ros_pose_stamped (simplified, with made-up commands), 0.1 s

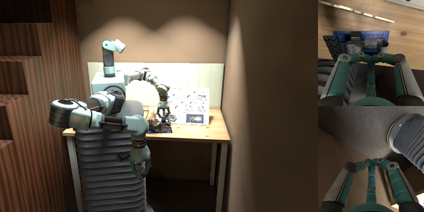R 150 -518 169, 1 -1 -100, 14 99 0, 0, tips 0 -6 146, 7 6 146, -6 6 147. L 375 254 93, 0 0 -100, 91 41 0, 0, tips 0 7 132, 5 -2 132, -5 -3 132. Base. Camera 107 -1402 810, 13 93 -34, 99 -14 -1
right_pose: {position: {x: 0.1495, y: -0.5183, z: 0.1694}, orientation: {x: 0.068, y: 0.998, z: -0.002, w: 0.003}}
right_gripper: {position: 0.0000}
right_thumb: {thumb_x: 0.0000, thumb_y: -0.0055, thumb_z: 0.1464}
right_index: {index_x: 0.0070, index_y: 0.0059, index_z: 0.1462}
right_middle: {middle_x: -0.0063, middle_y: 0.0058, middle_z: 0.1468}
left_pose: {position: {x: 0.3750, y: 0.2543, z: 0.0932}, orientation: {x: 0.544, y: 0.839, z: 0.001, w: 0.002}}
left_gripper: {position: 0.0000}
left_thumb: {thumb_x: 0.0000, thumb_y: 0.0065, thumb_z: 0.1317}
left_index: {index_x: 0.0055, index_y: -0.0021, index_z: 0.1317}
left_middle: {middle_x: -0.0052, middle_y: -0.0026, middle_z: 0.1318}
base: {forward: 0.0000, left: 0.0000, turn_left: 0.000}

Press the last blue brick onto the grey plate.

right_pose: {position: {x: 0.1490, y: -0.5179, z: 0.1700}, orientation: {x: 0.069, y: 0.998, z: -0.002, w: 0.004}}
right_thumb: {thumb_x: 0.0000, thumb_y: -0.0025, thumb_z: 0.1447}
right_index: {index_x: 0.0023, index_y: 0.0041, index_z: 0.1441}
right_middle: {middle_x: -0.0019, middle_y: 0.0025, middle_z: 0.1445}
left_pose: {position: {x: 0.3746, y: 0.2547, z: 0.1076}, orientation: {x: 0.546, y: 0.838, z: 0.001, w: 0.002}}
left_gripper: {position: 0.0164}
left_thumb: {thumb_x: 0.0000, thumb_y: -0.0103, thumb_z: 0.1177}
left_index: {index_x: -0.0175, index_y: 0.0099, index_z: 0.1086}
left_middle: {middle_x: 0.0166, middle_y: 0.0099, middle_z: 0.1098}
base: {forward: 0.0000, left: 0.0001, turn_left: 0.001}
